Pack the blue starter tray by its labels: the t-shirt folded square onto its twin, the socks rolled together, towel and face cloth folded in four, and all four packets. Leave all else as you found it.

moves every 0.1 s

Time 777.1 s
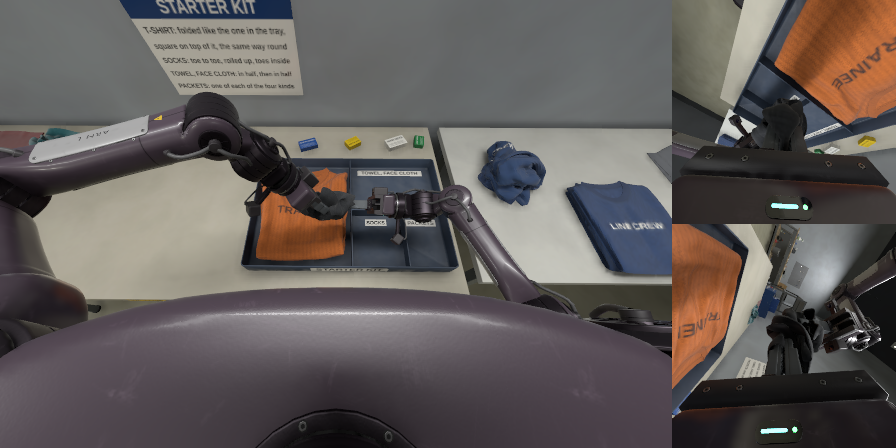C563 R497623329400497502502413451003e590612256 L489621324550586505452522585010e386557291 E500563

R499499499
hold
hold
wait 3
R501499498502500500500
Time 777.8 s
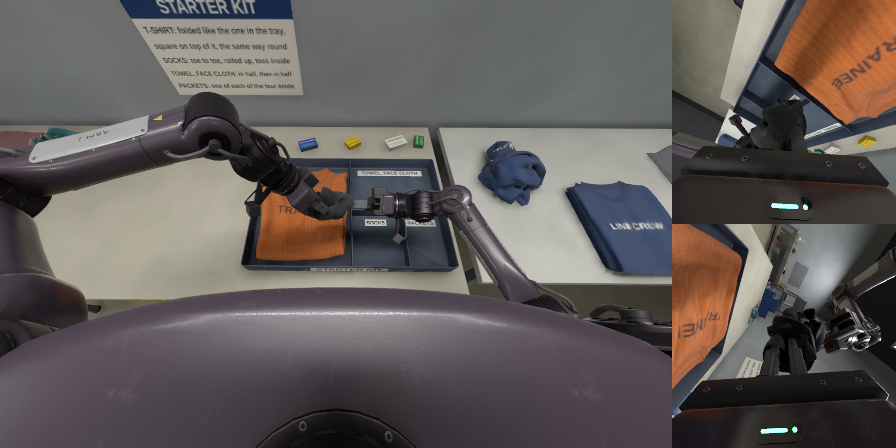C563 R497623329400497502502413451012e590612256 L489621324550586505452522585010e386557291 E500563

R503499498505500500500
R506499499507500500500
R508499499509500500500
R508499499510500500500
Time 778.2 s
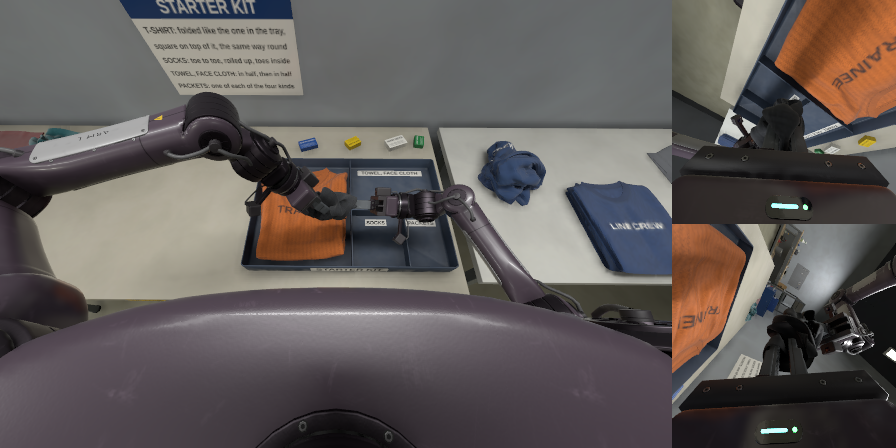C563 R499623329400497502502417444012e592610256 L489621324550586505452522585010e386557291 E500563

R508499499510501500500
R509499499510501499500
R509499499510500499500
R508500499511500500500
